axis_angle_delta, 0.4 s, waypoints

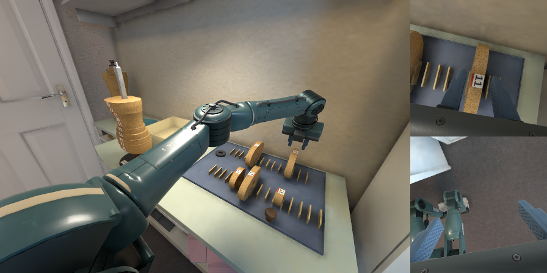R 300 -358 222, 0 0 -100, 0 -100 0, 110. L 719 138 145, 49 5 -87, 10 -100 0, 35. Base. Head 42 26. Camera 97 62 429, 67 60 -44, 67 -74 0

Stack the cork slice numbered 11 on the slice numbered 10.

right position: 0.0 0.0 0.0
left position: 0.8 0.1 -3.6; rotation: 0.08 -0.05 -1.00 0.5
base: 0.0 0.0 0.0
head: -0.1 0.0
